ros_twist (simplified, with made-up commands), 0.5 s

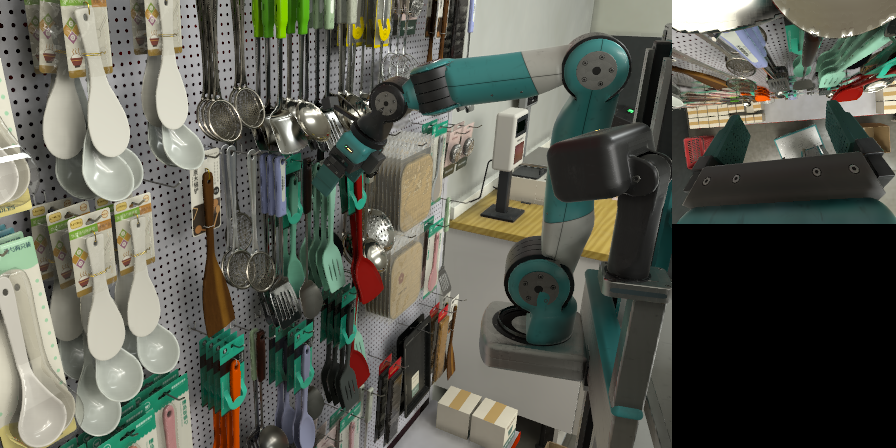R 601 -136 1386, 56 -12 -82, -23 -97 -1, 94. Camera 296 912 1717, 26 -89 -36, -96 -28 0

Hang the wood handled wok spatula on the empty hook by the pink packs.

twist: {linear: {x: -0.014, y: -0.023, z: -0.013}, angular: {x: -0.09, y: -0.25, z: -0.09}}
gripper: {position: 0.094}
